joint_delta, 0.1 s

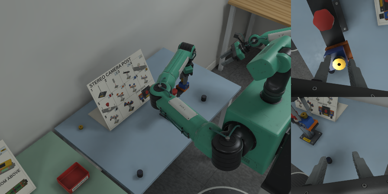R joints 31 106 -55 123 -53 20 -47, 472 -445 258, 59 46 -67, 61 -79 0, 54. L joints 82 -12 -89 63 -98 89 135, 574 -208 207, 0 0 -100, 87 -49 0, 36. Torso joints 718. Base. Camera -154 943 1444, 46 -53 -71, -75 -66 0

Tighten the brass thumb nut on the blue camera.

R500500500500501500499500 L499498501496500501528500 B500500500
